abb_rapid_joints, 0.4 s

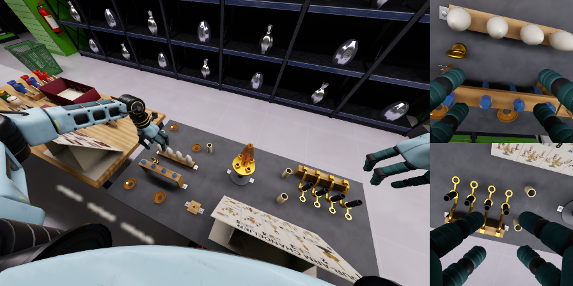R joints -1 80 24 126 -84 114 125, 340 -373 401, 0 0 -100, 0 100 0, 30, tips 19 -23 131, 19 23 131, -19 23 131, -19 -23 131. L joints 89 62 -110 89 -83 68 -69, 482 337 189, -3 -11 -99, -6 -99 11, 65, tips 19 40 130, 19 -40 131, -19 -40 131, -19 40 131. Torso joints 820. Base. Head 9 53. Camera 127 11 732, 60 9 -80, 15 -99 0
T_ROB_R: MoveAbsJ [-1.1,80.4,24.5,125.9,-84.0,114.3,125.0], vmax, fine, tool0;
T_ROB_R: g_MoveTo 29.5;
T_ROB_R: Set_thumb [18.6,-22.7,131.3];
T_ROB_R: Set_index [18.6,23.0,130.7];
T_ROB_R: Set_middle [-18.6,23.0,130.7];
T_ROB_R: Set_ring [-18.6,-23.1,130.7];
T_ROB_L: MoveAbsJ [88.8,62.4,-109.5,89.3,-83.2,68.2,-69.0], vmax, fine, tool0;
T_ROB_L: g_MoveTo 64.6;
T_ROB_L: Set_thumb [18.7,40.4,130.5];
T_ROB_L: Set_index [18.6,-40.3,131.0];
T_ROB_L: Set_middle [-18.6,-40.5,130.9];
T_ROB_L: Set_ring [-18.6,39.8,130.5];
Set_torso [819.8];
Set_base [0.0,0.0,0.0];
Set_head [8.8,52.6];

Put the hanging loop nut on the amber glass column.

T_ROB_R: g_MoveTo 29.4;
T_ROB_R: Set_thumb [18.6,-22.8,131.3];
T_ROB_R: Set_index [18.6,23.0,130.6];
T_ROB_R: Set_middle [-18.6,23.0,130.6];
T_ROB_R: Set_ring [-18.6,-23.0,130.6];
T_ROB_L: MoveAbsJ [77.2,59.5,-109.7,72.9,-79.3,58.9,-85.1], vmax, fine, tool0;
T_ROB_L: g_MoveTo 64.8;
T_ROB_L: Set_thumb [18.7,40.6,130.5];
T_ROB_L: Set_index [18.6,-40.9,131.0];
T_ROB_L: Set_ring [-18.6,40.2,130.5];
Set_base [0.1,-0.1,0.0];
